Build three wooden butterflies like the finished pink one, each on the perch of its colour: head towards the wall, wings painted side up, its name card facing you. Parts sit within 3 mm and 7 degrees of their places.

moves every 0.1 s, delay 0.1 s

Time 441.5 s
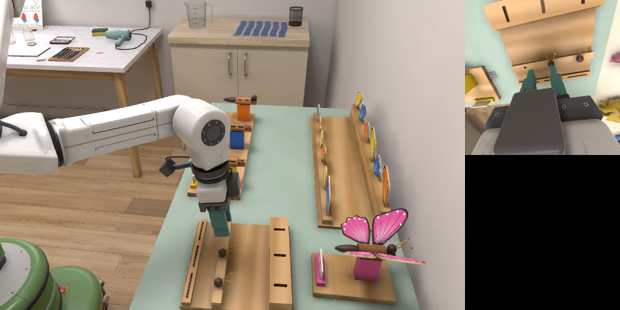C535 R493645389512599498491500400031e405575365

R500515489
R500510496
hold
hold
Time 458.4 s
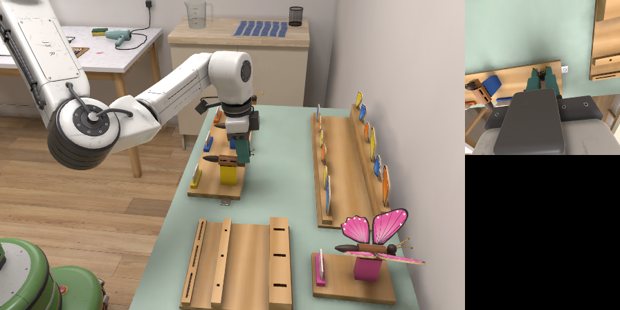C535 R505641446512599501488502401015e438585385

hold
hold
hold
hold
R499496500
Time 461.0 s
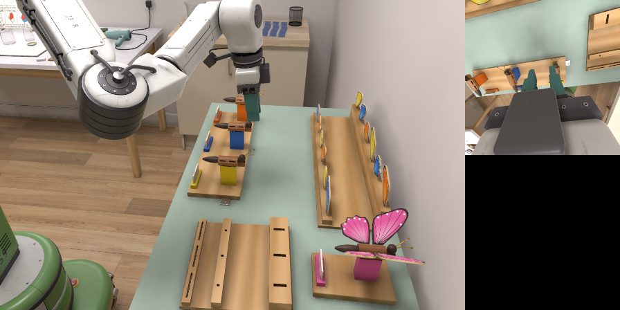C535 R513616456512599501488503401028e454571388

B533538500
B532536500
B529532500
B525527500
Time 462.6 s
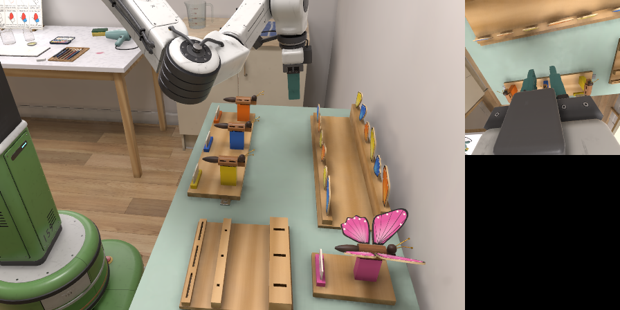C535 R540615480510600501487502401034e480570414

R539521491500500509500
R539527490500501509500e526493522
R537532491500501508500e526495525
R534535492500500507500e524498528
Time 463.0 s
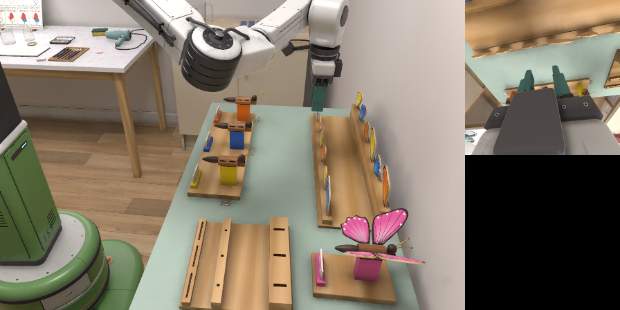C535 R555623477496600501487501401040e491567422

R527535493500500506500
R520534495500500504500
R511534497
R505535499
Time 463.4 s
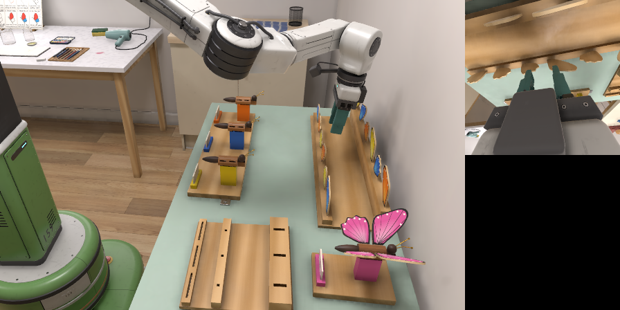C535 R567638473486599502486500401040e500567434

R501535500
R500534500e501510512
R499531500
R498525500500500500500
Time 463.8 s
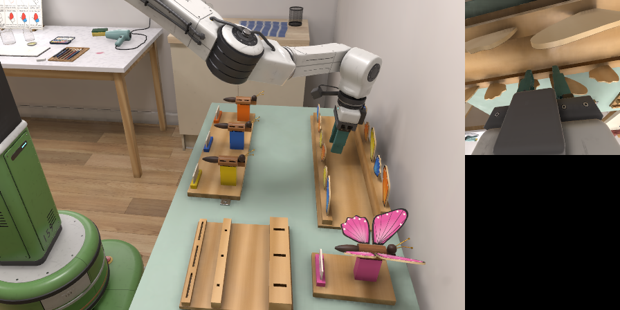C535 R569653473486599502486500401040e500573440

R494517501
R490508501
R486502501
R484501502
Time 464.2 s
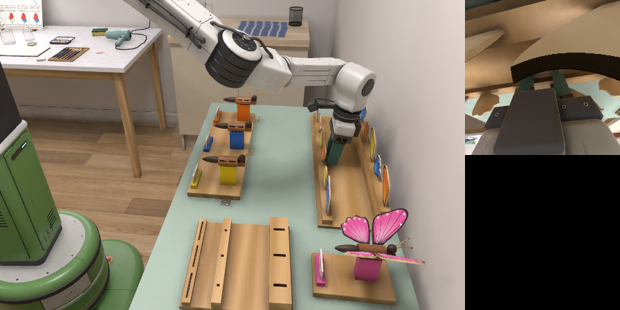C535 R566661473486599502486500401040e499576442

R483500503
R484499502
R486500501
R488500502
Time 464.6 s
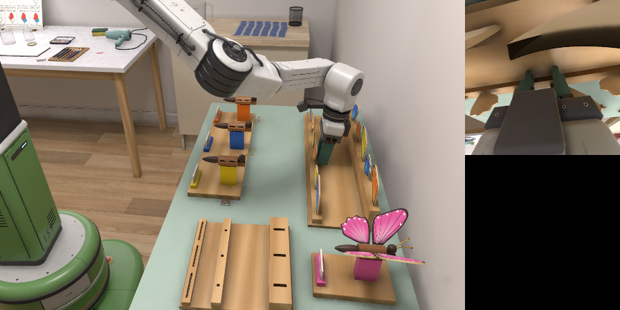C535 R560661474486599501486500401040e494579437

R493500501
hold
hold
R502495499e504494498
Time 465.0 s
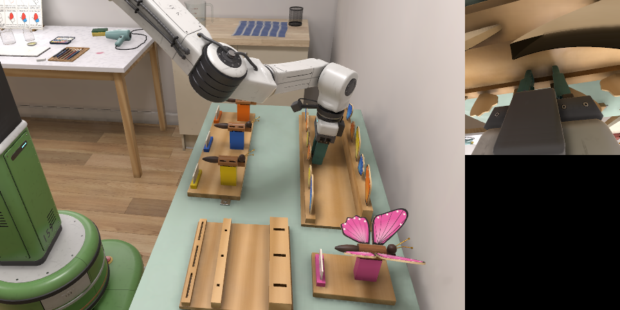C535 R557662475486599502486500401040e491580436

R504488499
R506478499
R506469500
R507461499
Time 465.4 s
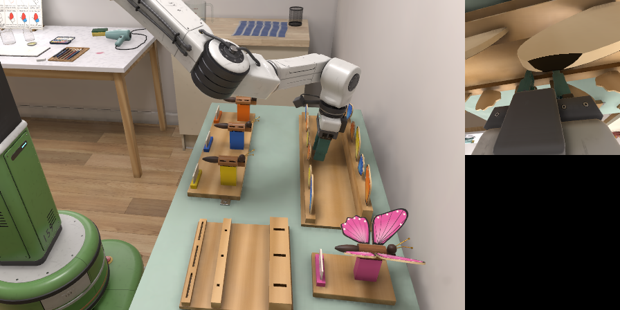C535 R558657475486599502486500401040e493578434

R506458499e507481490
R505461499e507481491
R504467498500499500500e506484493
R504475493500494500500
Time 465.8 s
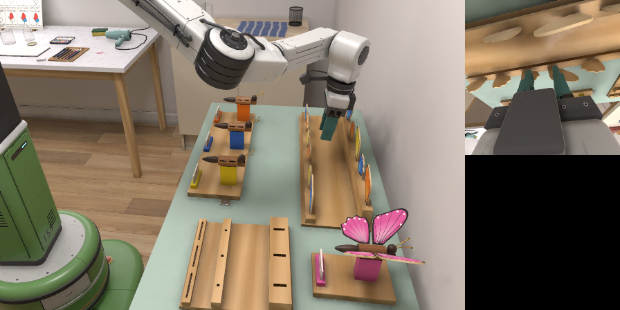C535 R561640474486599502486500401040e495570430

R505482487500490500480
R505487482500486500500
R505489478501483500500
R505492476501482499500
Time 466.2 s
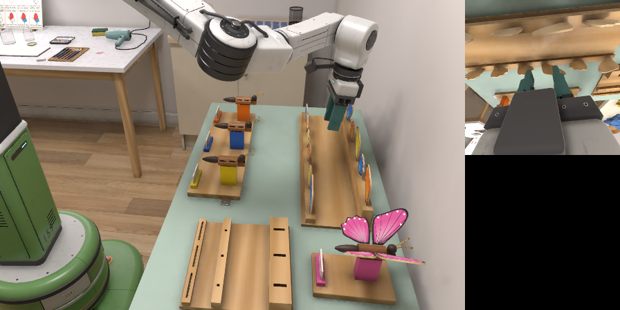C535 R563631469487599500500500400040e496565427

R505494476500482499500
R504496477500482499500
R504496476500482500500
R505496476500482500500e497489491
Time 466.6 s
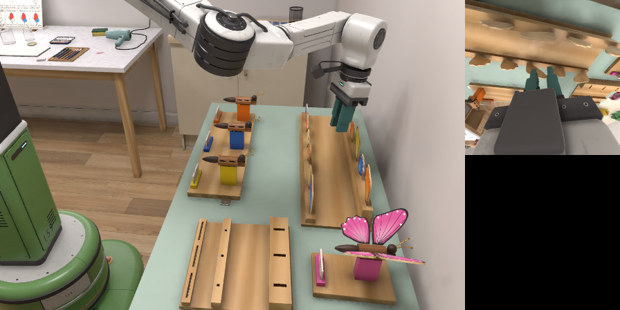C535 R565629459488599497527500404020e495561423

R505497477501482499500e498489491
R504497477501481499500
R504496477500481499500
R505496476500482499500
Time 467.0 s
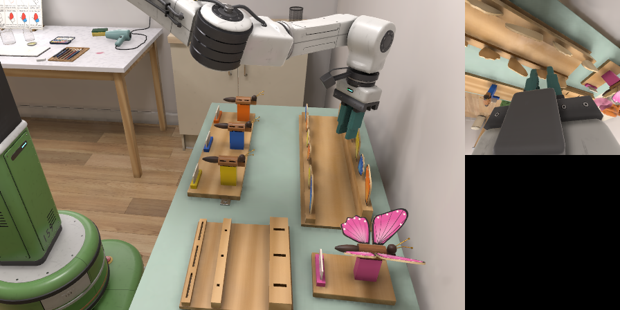C535 R567627448490599495553501415020e494557419

R505496476500482499500
R504497477501482500500
R504497477501482500500
R505496476500482499500
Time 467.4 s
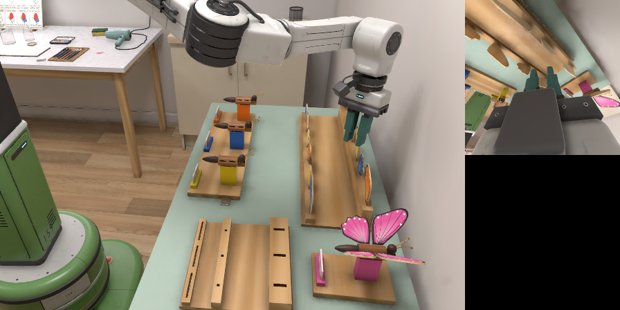C535 R569626438493599493574501433020e492554416

R505496477500481499500e497490493
R505497478500481499500
R505498477500482499500
R504500477501483499500
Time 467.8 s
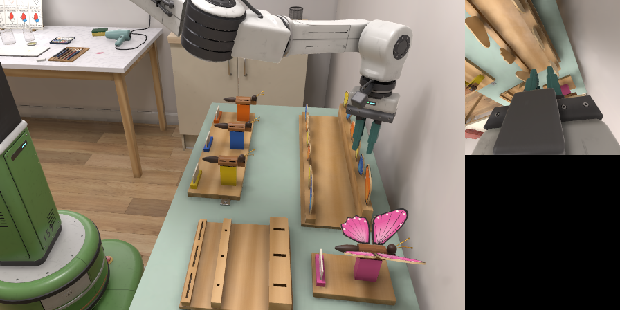C535 R571624428496600492590500456020e491551413

R504502478501483499500
R503504482500485500500
R502507486500489500500
R502509490500493499500
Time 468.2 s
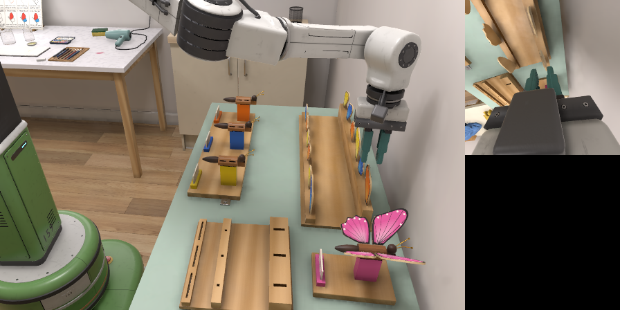C535 R572625419498600492598500479020e490550412

R501509494500496499500
R500506498500498500500
hold
hold
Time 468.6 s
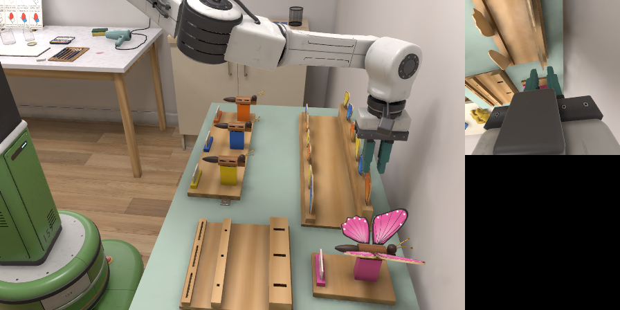C535 R573629416499600493599500486020e489552413

R500499500
hold
hold
hold
R500499501
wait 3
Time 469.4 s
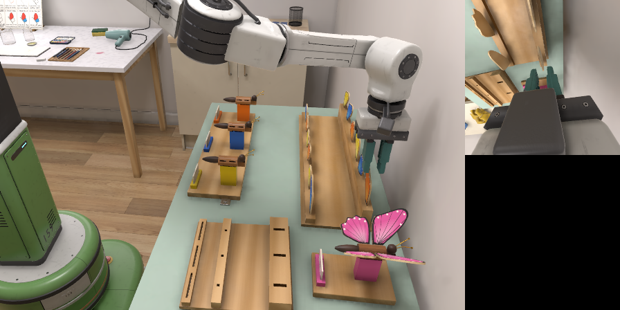C535 R573629416499600492599500486020e489552413

R500506499
R500513499
R499519499e502505504
R499521498e504508506
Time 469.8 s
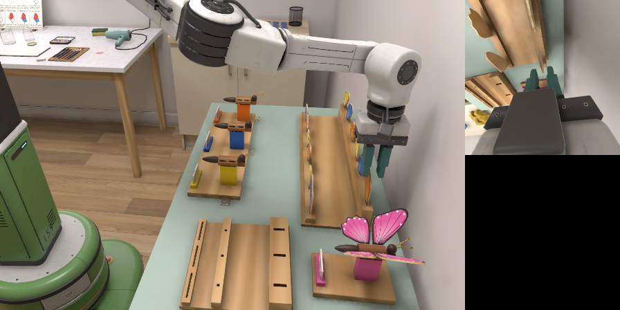C535 R573633416499600493599500486020e490553414

R500517498
R499512499
R499506500
hold
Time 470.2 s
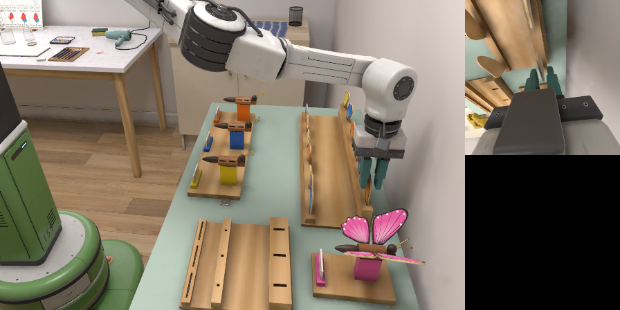C535 R573639415499600492599500486020e491556416

hold
R500499500500500500480
hold
hold
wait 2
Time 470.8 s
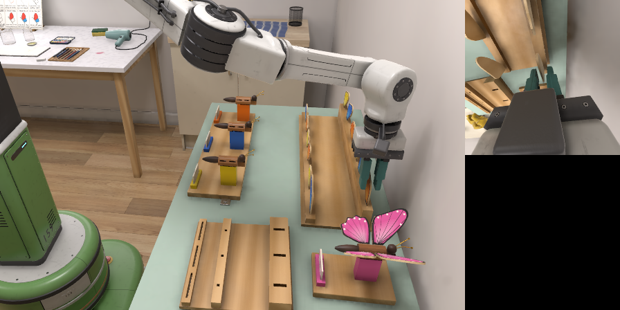C535 R573640415499600492599500486015e491557416

hold
hold
hold
hold
R500498498504500499500
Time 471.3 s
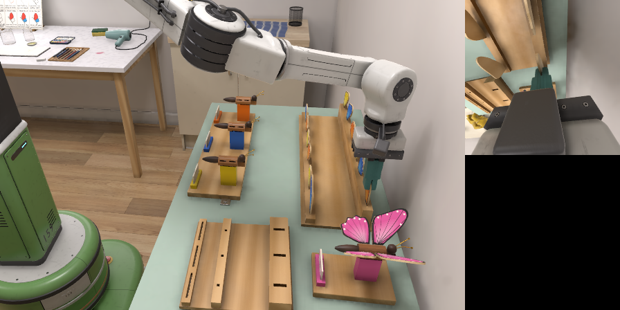C535 R573640415499600493599500486002e491557416

R500495497507500499500
R500488498506500499500
R500483499
R500487500
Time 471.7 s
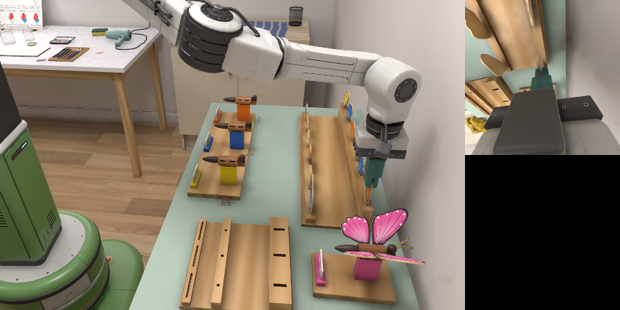C535 R573636414501600500599499487002e489556414

hold
hold
hold
R498492501500501501500
R496485504501502501500
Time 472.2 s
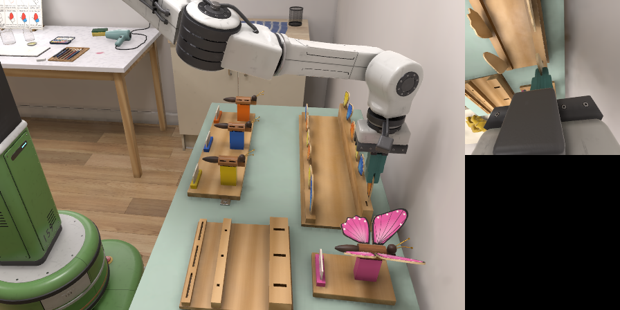C535 R573634414501600500599499487002e489555413

R491482512503506502500e494491491
R484485521505510504500e492493490
R479489530507512505500
R475493535508514506500
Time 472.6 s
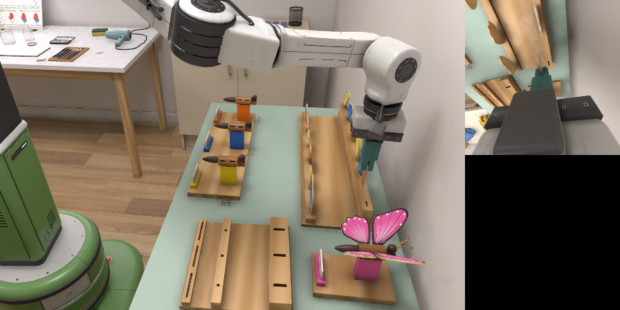C535 R569628420498600504598503478002e486552410

R474495537509516507500
R474497537509517507500
R474497537509516507500e487509494
R473497538509516507500e487510495
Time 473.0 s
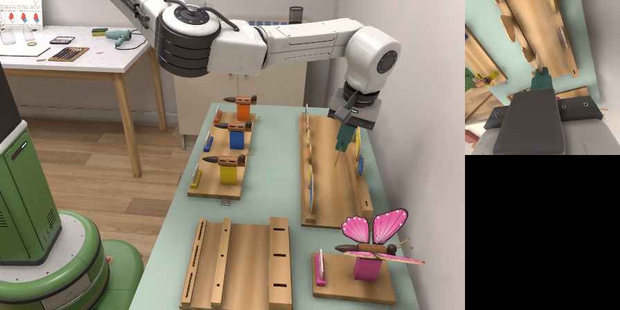C535 R558625435492598517589515457002e480556407

R474497537509516507500e485513496
R474498538509516507500e484515497
R474499538509516507500e484517498
R475499537509516507500e482518499
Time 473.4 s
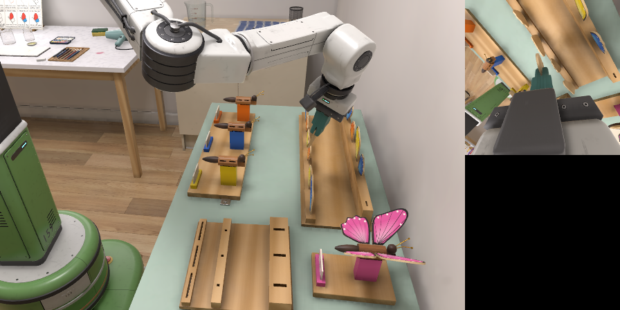C535 R547624452488594533574530440002e473561405

R475499537509516507500e481519500
R475499537508516507500e480520501
R476500537508516506500e479522502
R476500537509516506500e477523504
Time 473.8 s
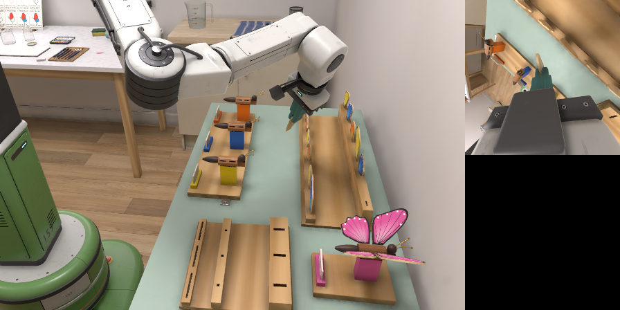C535 R537624468489588547555545429002e465569405

R476501537509516507500e476524506
R476502536509516507500e475525508
R476503536509516506500e473526509
R476503536508516506500e472526512
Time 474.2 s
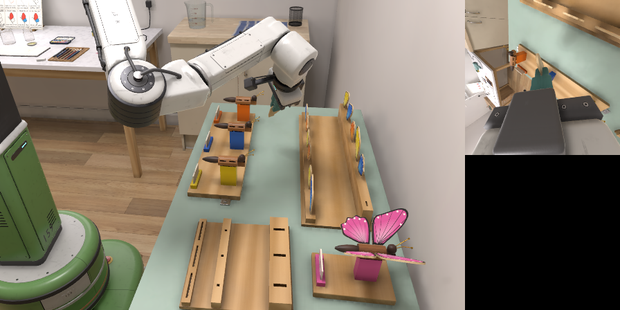C535 R526625484494580560532559426002e455579407

R476503536508515507500
R477503536509515507500
R477505536509516506500
R479506536507515505500
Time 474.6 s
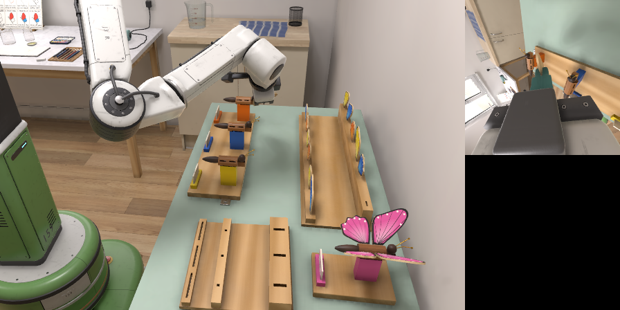C535 R516626500502571570508570429002e442591413

R485509533505511504500
R492513529504507503500
R497513521
R499509513
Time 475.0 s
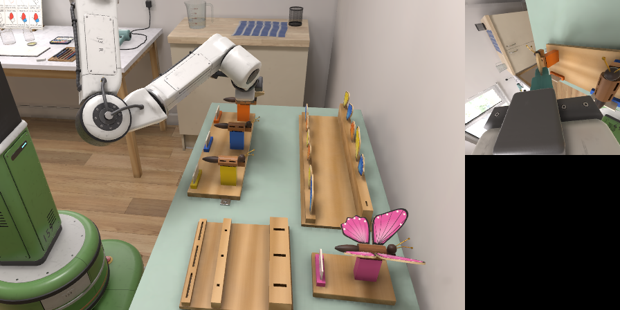C535 R510630514510565575492576436002e433600422

R500505506
hold
hold
hold
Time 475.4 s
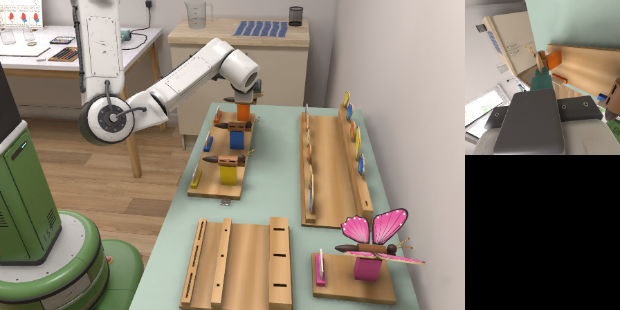C535 R510633518511565576491576436002e433602425

hold
hold
hold
R500500499
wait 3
R500500502
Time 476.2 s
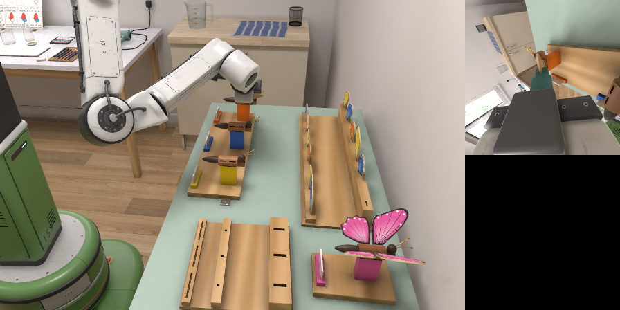C535 R510633518511565576491576436002e433601425

R500501504
R501503505
R501504505
R500503504
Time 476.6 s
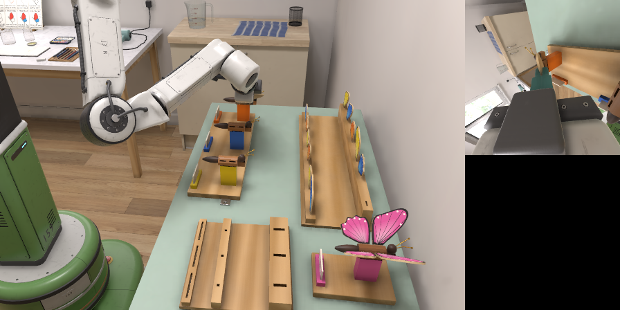C535 R510634519511565576491576436002e434602426

R500503504
R500503503503501499500
R500503502505502498500
R499502500504502499500
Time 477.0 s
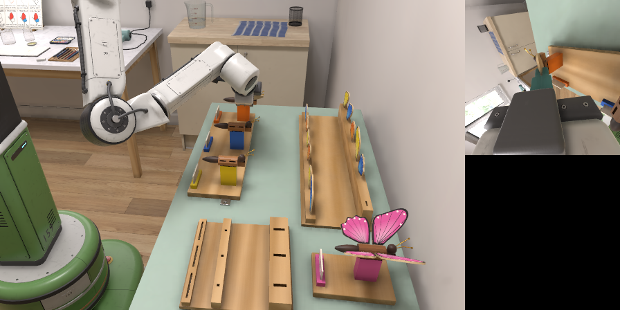C535 R510635521512562577492578438002e433603427

hold
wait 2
R500500501500500500513
hold
hold
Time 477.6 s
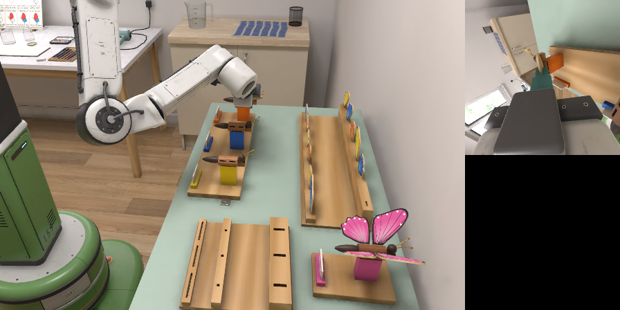C535 R510636520513560579491580440002e431603426

hold
hold
hold
R500497496500499500500
R498493490
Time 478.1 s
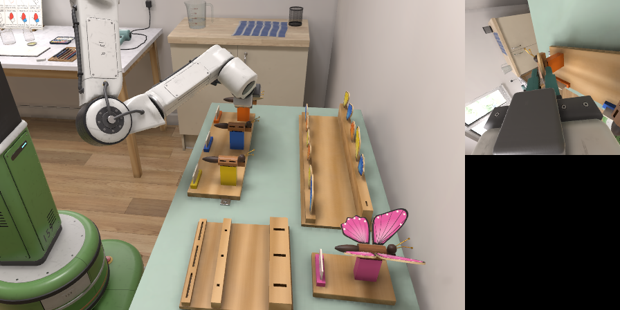C535 R510636521513560579491580440015e431603427

R497488484
R498483478499499499500
R501483480498496498505
R505488486496492497500e513492490
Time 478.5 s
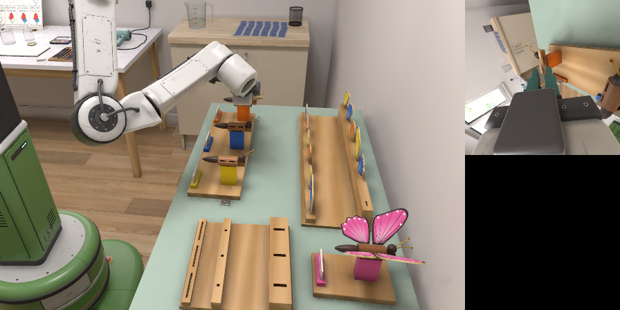C535 R510631514513561578492579440015e430599421

R510493493495489495500
R514497498493487494500
R516499500492485493500
R516499501492484492500
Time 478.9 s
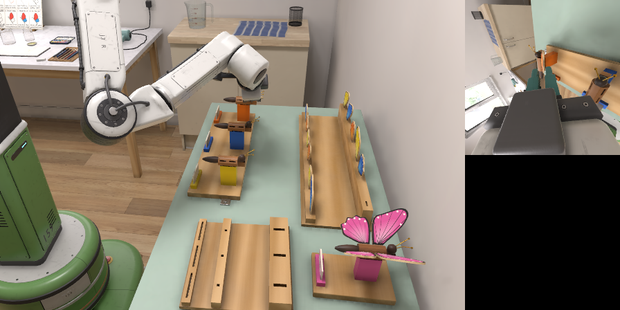C535 R513627510505566575507574434015e439596418

R516499500492485492500
R516500500491485493500
R517501499491485493500
R517501499492485492500
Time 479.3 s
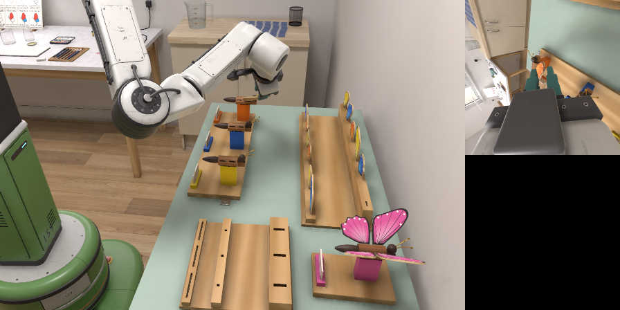C535 R520627510496575566531564429020e456590417

R517502500492485492500
R517502500492485493500
R517503499492485493500
R517503498491485493500
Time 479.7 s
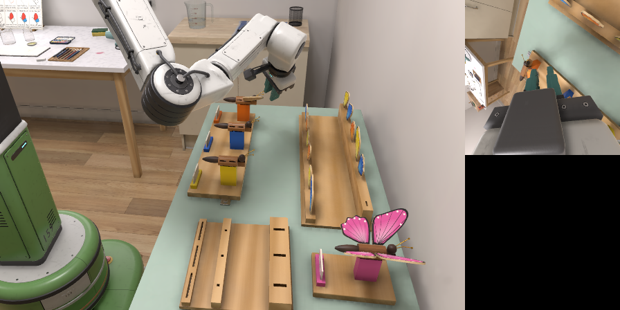C535 R528628510491583555553550432020e471583418

R518503499491484492500
R518504500492484492500
R518505499492485492500
R518505499492485493500e525482511
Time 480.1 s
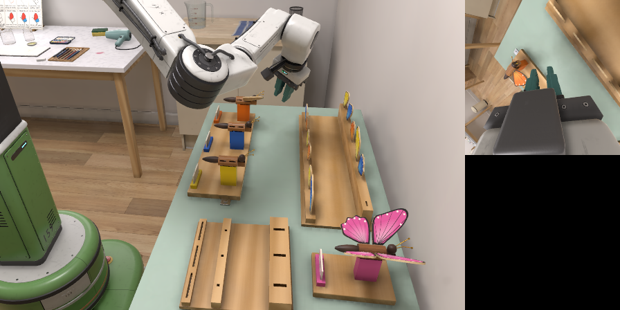C535 R536630509489591541573535442020e484576422

R518505499491485493500
R518506499491485492500
R518506499492485492500
R518506499492486493500
